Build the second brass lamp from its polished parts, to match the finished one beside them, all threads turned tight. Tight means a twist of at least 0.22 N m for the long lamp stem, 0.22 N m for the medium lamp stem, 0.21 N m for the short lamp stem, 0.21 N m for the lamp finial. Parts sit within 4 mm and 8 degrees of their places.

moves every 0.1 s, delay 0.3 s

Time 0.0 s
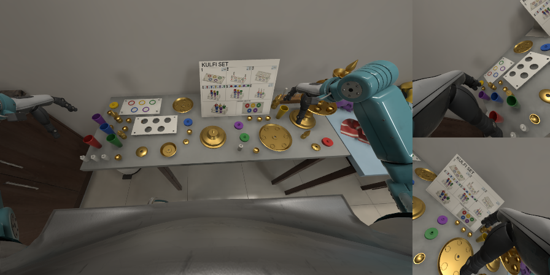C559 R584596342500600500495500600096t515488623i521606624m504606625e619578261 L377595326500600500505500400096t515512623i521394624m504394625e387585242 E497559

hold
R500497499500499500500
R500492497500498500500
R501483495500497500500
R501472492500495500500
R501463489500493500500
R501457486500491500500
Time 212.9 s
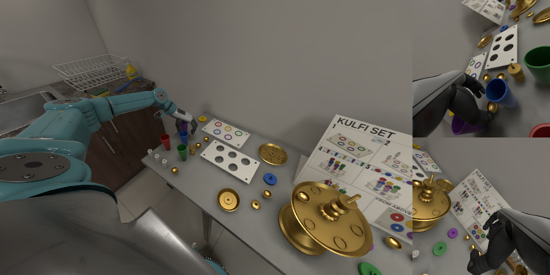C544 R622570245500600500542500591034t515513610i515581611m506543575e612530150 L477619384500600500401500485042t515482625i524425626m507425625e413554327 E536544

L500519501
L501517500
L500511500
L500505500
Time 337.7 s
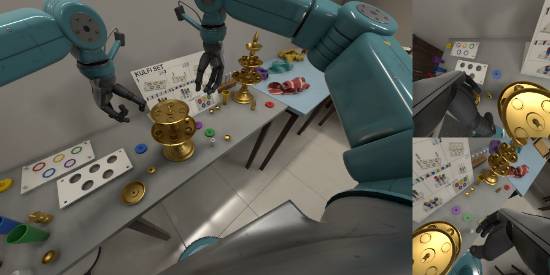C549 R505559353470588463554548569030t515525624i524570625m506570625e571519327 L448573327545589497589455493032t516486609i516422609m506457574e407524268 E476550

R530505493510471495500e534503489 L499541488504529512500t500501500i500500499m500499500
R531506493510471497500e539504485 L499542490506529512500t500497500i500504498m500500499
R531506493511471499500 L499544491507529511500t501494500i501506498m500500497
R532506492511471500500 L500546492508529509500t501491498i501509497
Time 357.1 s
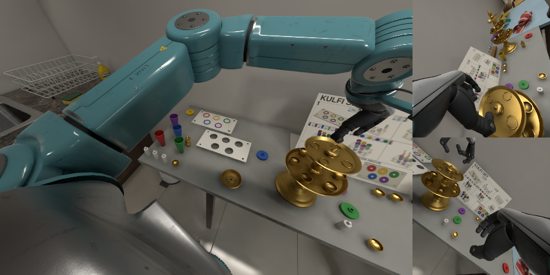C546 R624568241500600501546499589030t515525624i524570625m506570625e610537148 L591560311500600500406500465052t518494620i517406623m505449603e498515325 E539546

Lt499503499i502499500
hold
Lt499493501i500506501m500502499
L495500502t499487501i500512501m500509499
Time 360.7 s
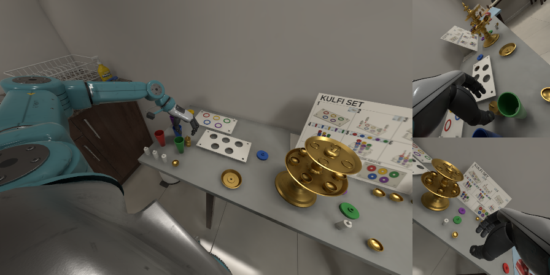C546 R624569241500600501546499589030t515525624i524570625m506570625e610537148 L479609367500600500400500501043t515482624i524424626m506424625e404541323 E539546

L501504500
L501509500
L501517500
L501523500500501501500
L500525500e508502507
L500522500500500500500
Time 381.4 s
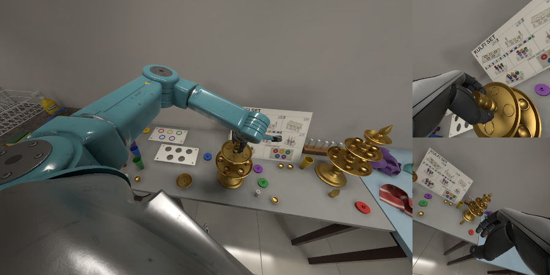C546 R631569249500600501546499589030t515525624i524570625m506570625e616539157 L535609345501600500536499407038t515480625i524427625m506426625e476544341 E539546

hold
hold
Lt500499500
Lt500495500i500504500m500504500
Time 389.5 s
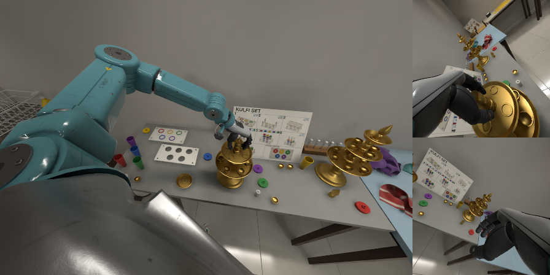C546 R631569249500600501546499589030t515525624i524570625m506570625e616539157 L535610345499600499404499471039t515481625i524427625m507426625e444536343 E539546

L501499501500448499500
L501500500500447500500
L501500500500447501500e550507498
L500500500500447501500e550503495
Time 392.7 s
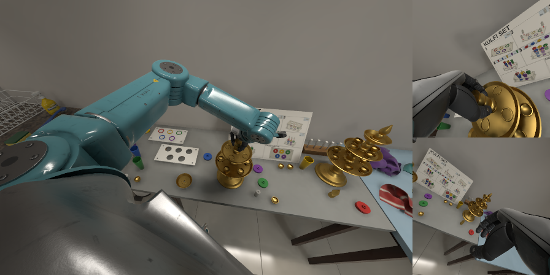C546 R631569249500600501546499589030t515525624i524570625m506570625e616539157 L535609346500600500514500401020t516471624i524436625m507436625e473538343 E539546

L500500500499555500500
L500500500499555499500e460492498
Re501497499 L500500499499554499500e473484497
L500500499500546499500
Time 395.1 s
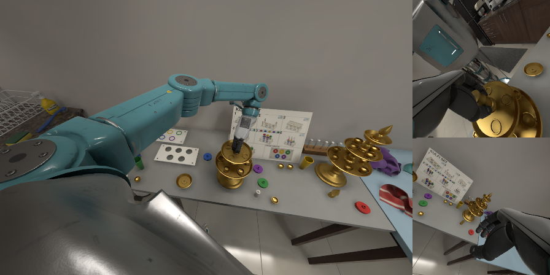C546 R631569249500600501546499589030t515525624i524570625m506570625e616539157 L535610345501600499540501592020t516471624i524437625m507436625e488546337 E539546

hold
hold
hold
Lt500490498i499504499m500504499
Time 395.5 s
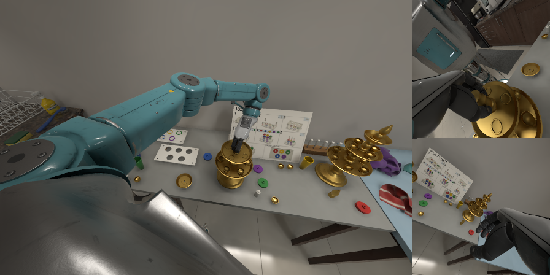C546 R631569249500600501546499589030t515525624i524570625m506570625e616539157 L535609345500600499541501591020t516471624i524437625m507436625e488545337 E539546

Lt500498500i500501500m500501500
Lt500501500i500499500m500499500
Lt500501500i500498500m500498500
Lt500501500i500497500m500497500
L500500500501500500500t500502500i500497500m500497500
Lt500507499i500493500m500493500
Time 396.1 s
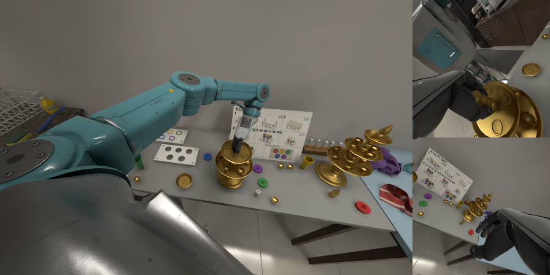C546 R631569249500600501546499589030t515525624i524570625m506570625e616539157 L535609345500600499541501591023t516474625i524435625m507435625e488545337 E539546

Lt499507499i500493500m500493500
Lt499504500
L500500501
L500500501500498500500
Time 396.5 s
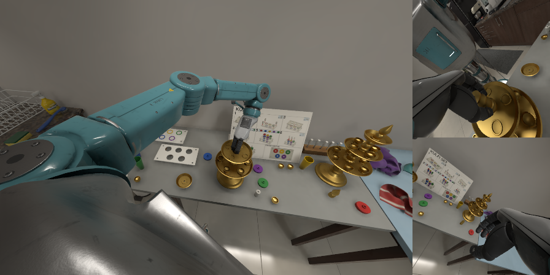C546 R631569249500600501546499589030t515525624i524570625m506570625e616539157 L535609345500600500541500591033t516478624i524430625m507430625e488545337 E539546

L500500500500493500500
L500500500500484500500
L499500500500472500500
L499500500500462500500
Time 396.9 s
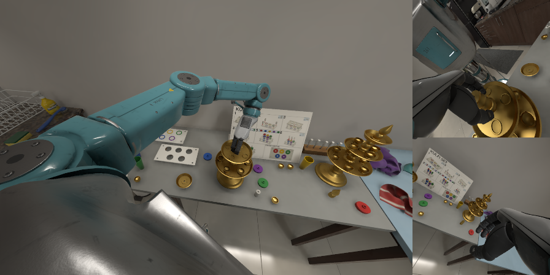C546 R631569249500600501546499589030t515525624i524570625m506570625e616539157 L535609345500600500536500593039t515480624i524427625m507426625e487545337 E539546

L499500500500454500500e454497513
L500500500500449500500
L500499500500448499500
L500500500500448499500e448491504
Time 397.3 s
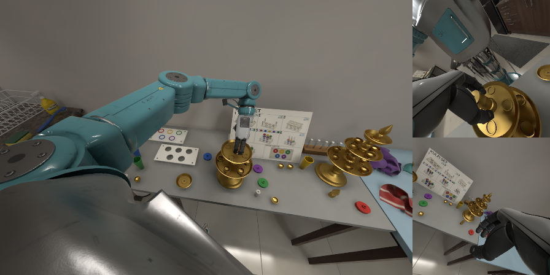C546 R631569249500600501546499589030t515525624i524570625m506570625e616539157 L535609345500600501494499600039t515480624i524427625m507426625e473545342 E539546

L500500500500447499500
L500499499499451499500
L500499499499460498500e477477498
Re500501500 L501500499500467499500
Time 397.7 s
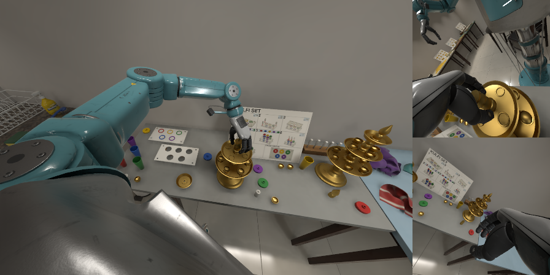C546 R631569249500600501546499589030t515525624i524570625m506570625e616539157 L535610346498600501420498559039t515480625i524427625m507426625e453542344 E539546

L501500500500470500500
L500500499500472500500e497485499
L500499499500473499500e494498500
Re499502501 L499500499499473499500e492513500
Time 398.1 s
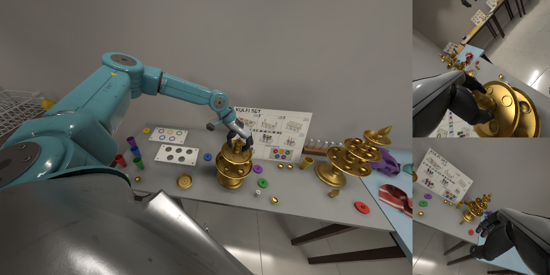C546 R631569249500600501546499589030t515525624i524570625m506570625e616539157 L535610346499600500401499510039t515480624i524427625m507426625e447532344 E539546

L500500500499473500500e493523500
L501499501500465500500
L500501501501456500500
L501500501501450500500
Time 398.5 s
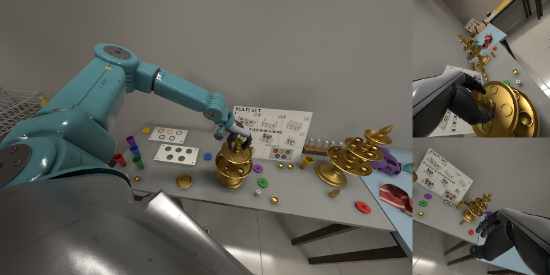C546 R631569249500600501546499589030t515525624i524570625m506570625e616539157 L535609345499600499404499471039t515480624i524427625m507426625e444536343 E539546

L502499501501448500500
L501500500500448500500
L500501500500447500500e547507498
L500501500500447501500e550504495
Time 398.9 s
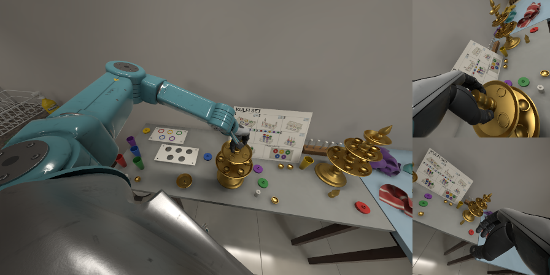C546 R631569249500600501546499589030t515525624i524570625m506570625e616539157 L535610345500600499446500416039t515480624i524427625m507426625e453543344 E539546

L500499500501448501500
L500500499500452501500e542503490
L500501499500458502500e537492490
L500500500500473501500e525489493
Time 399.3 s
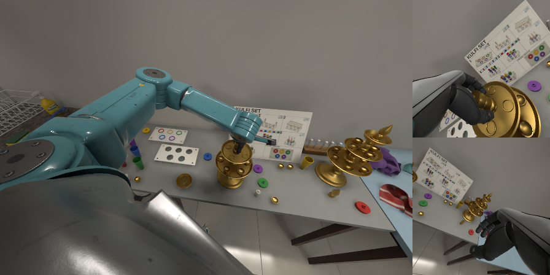C546 R631569249500600501546499589030t515525624i524570625m506570625e616539157 L535609346501600499511499401039t515480624i524427625m507426625e472546342 E539546

L500499500500489501500
hold
L500500500500500500500
hold
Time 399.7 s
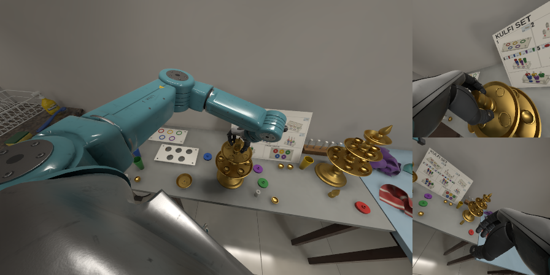C546 R631569249500600501546499589030t515525624i524570625m506570625e616539157 L535610346500600500559500419039t515480624i524427625m507426625e482543340 E539546

Lt500497500i500501500m500501500
Lt500493500i500505500m500505500
hold
Lt500495500i500505500m500505500
Lt500495500i500505500m500505500
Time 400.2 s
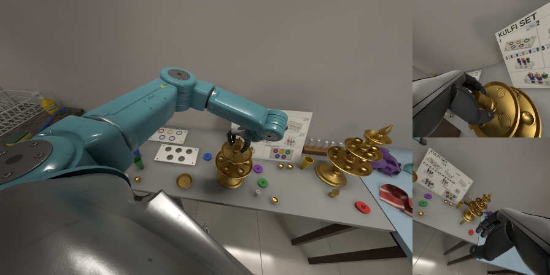C546 R631569249500600501546499589030t515525624i524570625m506570625e616539157 L535610345500600500559500419037t515479625i524427625m507427625e482543340 E539546

Li500505500m500505500
Lt500501500i500505500m500505500
Li500502500m500501500
Lt500493498m500502498
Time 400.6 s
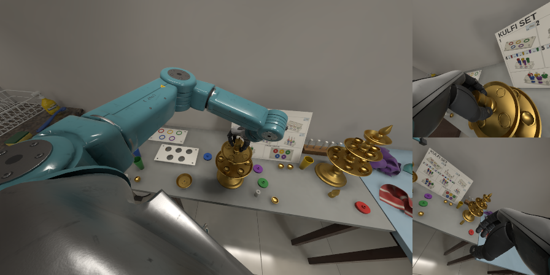C546 R631569249500600501546499589030t515525624i524570625m506570625e616539157 L535610345500600500559500419023t515472625i524435625m507434626e482543340 E539546

Lt501486497i499503499m499504498
Lt501481495i499506498m499507497
L500500500500501500500t501484496i499507498
L499500501500502500500t501484495m500508497e501494500
L499500501500509500500e496486502
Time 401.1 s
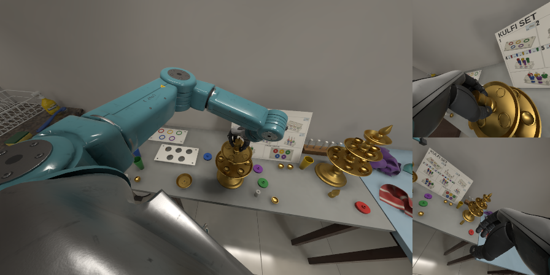C546 R631569249500600501546499589030t515525624i524570625m506570625e616539157 L535610345500600500559500419020t516471624i524436625m506435625e482543340 E539546

L500500500500520500500
L500500501500534500500
L499500501500546500500
L499500500500553500500
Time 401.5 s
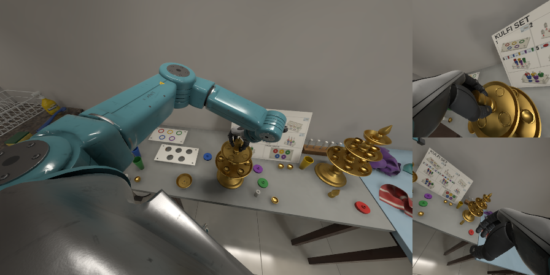C546 R631569249500600501546499589030t515525624i524570625m506570625e616539157 L535610346500600500540500408020t516471624i524436625m506435625e480540340 E539546

L500500500500555500500
L500500500499555500500e452492504
L500500500499555500500
L500500500500553499500e459490499
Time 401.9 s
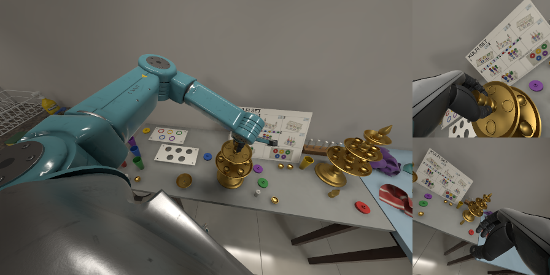C546 R631569249500600501546499589030t515525624i524570625m506570625e616539157 L535610345499600500464500407020t516471624i524436625m506435625e464536344 E539546

L499500500499551499500
L500500500499545500500
L500500500499534499500e498484498
L500500499500526499500
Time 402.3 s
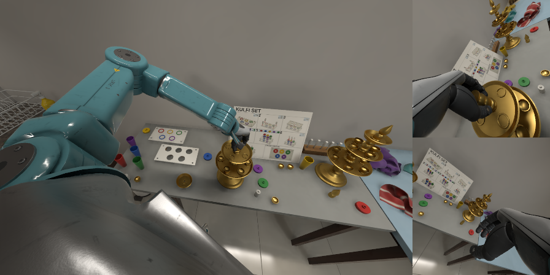C546 R631568249500600501546499589030t515525624i524570625m506570625e616539157 L535609345499600500409499458020t516470624i524436625m506435625e448531344 E539546

L500500500500524500500
L501500500500524500500e500508501
L501500500500526500500t500485496i498508498e494527502
L500500500500530500500
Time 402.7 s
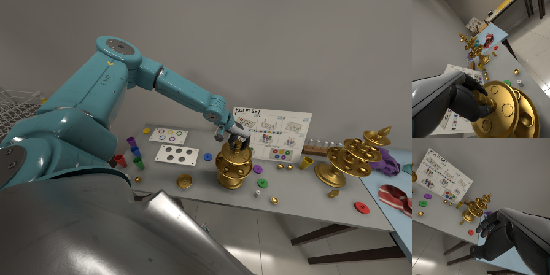C546 R631570249500600501546499589030t515525624i524570625m506570625e616539157 L535611345500600500400500493020t516470624i524436625m506435625e449527343 E539546

L500500500500532500500
L500500500500536500500
L500500500500544500500
L500500500500552500500
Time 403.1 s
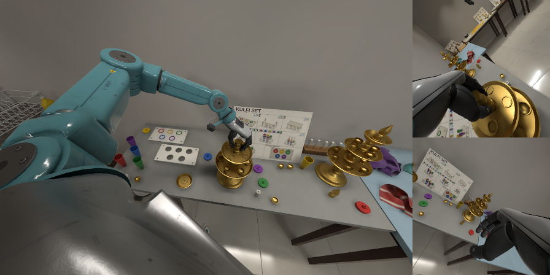C546 R631569249500600501546499589030t515525624i524570625m506570625e616539157 L535610345500600500406500534020t516471624i523436625m506436625e448536344 E539546

L500500500500555500500e552510498
L500500500500556500500
L500500500501556501500
L500500500501553501500
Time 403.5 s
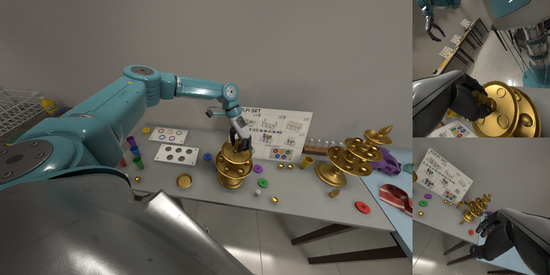C546 R631569249500600501546499589030t515525624i524570625m506570625e616539157 L535610345501600500452500587020t516471624i523436625m506436625e463544344 E539546

L500500500500546501500e546500485
L500500499500535501500
L500499499501519501500
hold
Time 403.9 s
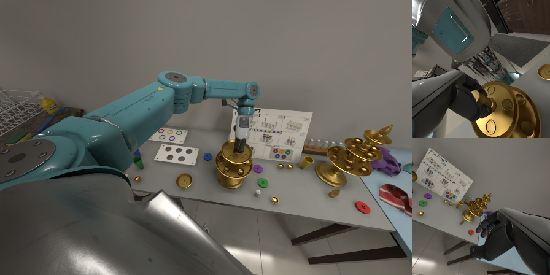C546 R631569249500600501546499589030t515525624i524570625m506570625e616539157 L535610346501600499531501595020t516471624i523436625m506436625e484545339 E539546

hold
hold
Lt499490498i500504499m500504499
Lt500498500i500501500m500501500
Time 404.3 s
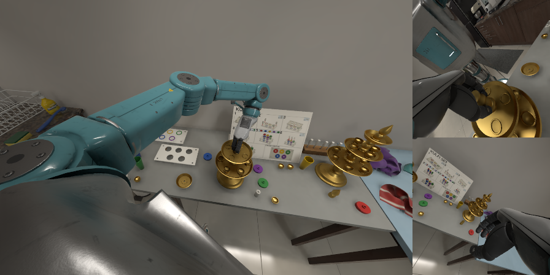C546 R631569249500600501546499589030t515525624i524570625m506570625e616539157 L535610345501600499541500591020t516471624i523436625m506436625e488545337 E539546

Lt500501500i500499500m500499500
Lt500501500i500498500m500498500
L500500500t500501500i500498500m500498500
Lt500502500i500497500m500497500
Lt499507499i500492500m500493500
Lt499507499
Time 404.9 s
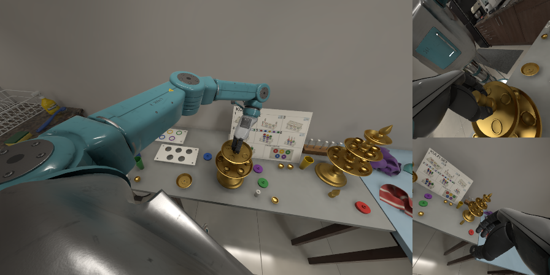C546 R631569249500600501546499589030t515525624i524570625m506570625e616539157 L535609345501600500541500591025t516474625i524434626m506433625e488545337 E539546

Lt499505500
Lt500501500m500498500
L500500500500498500500
L500500500500493500500
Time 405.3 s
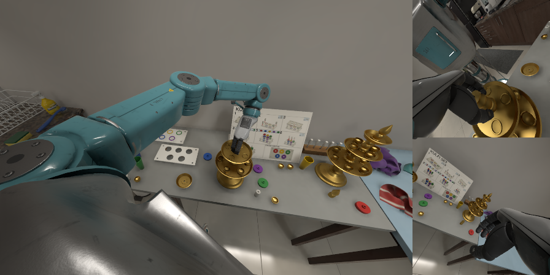C546 R631569249500600501546499589030t515525624i524570625m506570625e616539157 L535609345500600500541500591038t515480624i524427626m507427625e488545337 E539546

L500500500500484500500
L499500501500472500500
L499500500500462500500e466497513
L499500500500454500500
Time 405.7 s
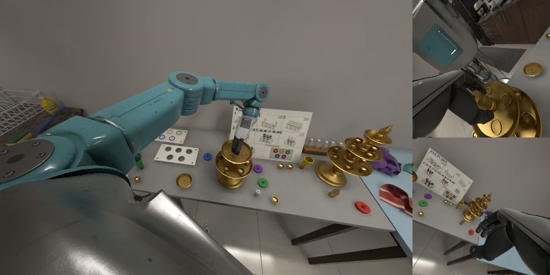C546 R631569249500600501546499589030t515525624i524570625m506570625e616539157 L535609345500600500529500596039t515480624i524426626m507426625e486545338 E539546

L500500500500450500500
L500500500500448499500e446494508
L500500500500447499500
L500499500499447499500e454486501
